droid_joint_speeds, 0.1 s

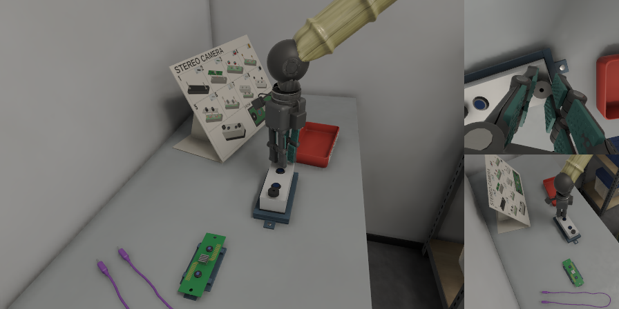R joints 138 15 21 94 -33 -52 53, 799 -184 83, 1 -1 -100, -42 -91 0, 21. Torso joints 486. Camera 609 433 498, 40 -74 -54, -89 -45 -5

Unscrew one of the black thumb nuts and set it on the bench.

[-0.18, 0.31, 0.39, -0.07, -0.40, -0.28, -1.76, 0.86, 0.000]
